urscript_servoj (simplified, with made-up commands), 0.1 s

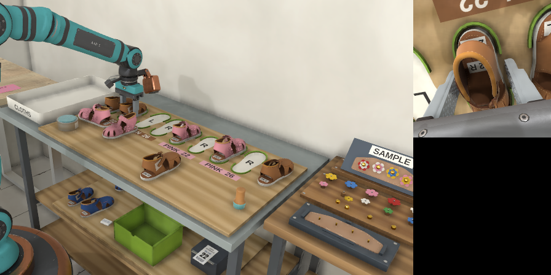R joints -10 6 109 0 65 2, 680 103 30, 0 0 -100, -13 99 0, 57. Base. Camera -169 -1122 675, 65 61 -45, 71 -71 7
servoj([-0.1658, 0.1066, 1.8990, -0.0047, 1.1334, 0.0408])
rq_move(122)
set_base([0.000, 0.000, 0.0000])

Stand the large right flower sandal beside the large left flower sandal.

servoj([-0.1633, 0.0975, 1.8820, -0.0001, 1.1591, 0.0320])
set_base([0.000, 0.000, -0.0002])
